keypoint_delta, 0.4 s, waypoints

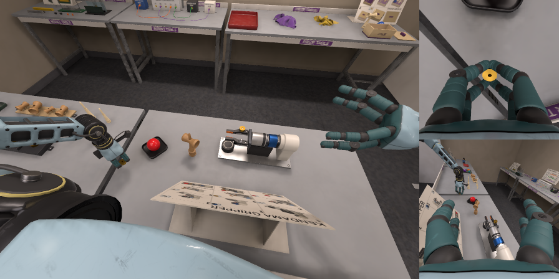R 283 258 250, -84 20 51, 47 -21 86, 112, tips 19 -66 131, 19 66 131, -19 66 131, -19 -66 131. L -369 599 321, 0 100 0, 74 0 -68, 0, tips 19 7 131, 19 -5 131, -19 -5 131, -19 7 131. Base. Camera 1481, 0 81 59, 100 0 0

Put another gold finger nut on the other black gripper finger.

R500500500500500500500500500 L562437506510500522501500507t500494498i500509496m500510496r500492496 B500500500
